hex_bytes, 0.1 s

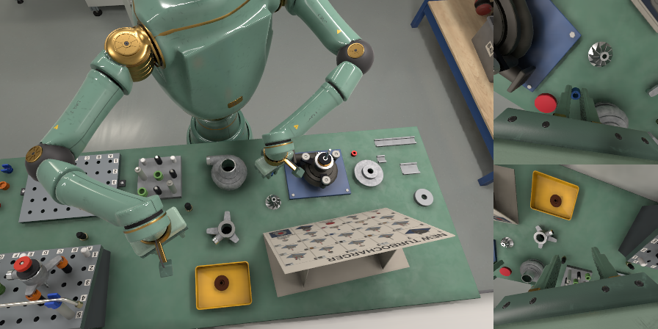R -177 758 148, 0 100 0, -82 0 -58, 58. L 91 947 406, 0 100 0, -81 0 -59, 17. Base. Camera 1014, 1 91 42, 100 -1 0

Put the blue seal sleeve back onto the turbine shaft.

8008008008008008007948197CF6CF800800800EE9800800800
